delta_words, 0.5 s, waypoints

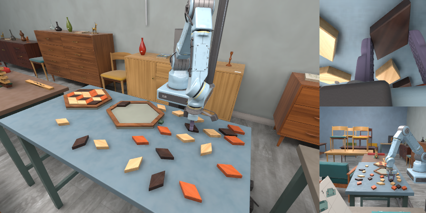R 159 443 598, 0 100 0, 30 0 96, 41. Base. Camera 469, 1 49 87, 100 -2 0

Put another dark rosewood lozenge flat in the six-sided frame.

R left 11 up 31 away 8 ccw 6 close 9
